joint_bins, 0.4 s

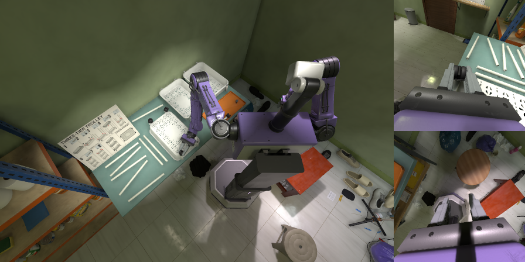R joints 145 -12 -4 131 -114 14 -67, 409 -251 164, 18 0 -98, 0 -100 0, 44. L joints 108 19 -19 128 -51 -54 28, 66 475 119, -78 48 -40, 52 85 0, 26. Torso joints 825. Base. Camera -324 342 1259, 44 2 -90, 1 -100 -2

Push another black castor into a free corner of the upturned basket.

128 127 128 128 128 128 129 120 115 129 133 118 129 130 129 0 128 128 128 128
